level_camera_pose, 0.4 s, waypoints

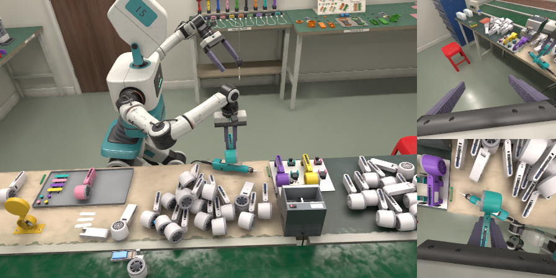R 41 884 1087, 0 100 0, -100 0 -1, 19. L 62 710 1531, 58 71 -40, -56 0 -83, 128. Base. Camera 1752, -4 61 79, 100 6 0
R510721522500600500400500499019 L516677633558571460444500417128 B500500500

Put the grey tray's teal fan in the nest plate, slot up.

R510721522500600500400500499012 L515677633558571460444500417128 B610499502
